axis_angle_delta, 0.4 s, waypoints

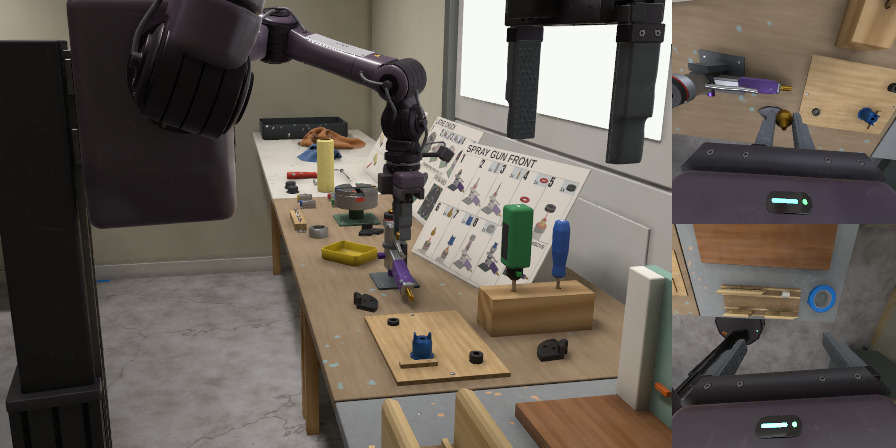R 304 -530 442, 0 0 -100, 0 -100 0, 110. L 491 226 154, 0 -1 -100, -7 -100 1, 23. Base. Camera 7 -950 505, 28 93 -26, 96 -29 -1

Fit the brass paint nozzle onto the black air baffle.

right position: 0.0 0.1 0.0; rotation: -0.73 -0.68 0.06 0.1
left position: 2.8 11.1 5.0; rotation: 0.12 0.06 0.99 3.1; gripper: 1.7
base: 0.0 0.0 0.0
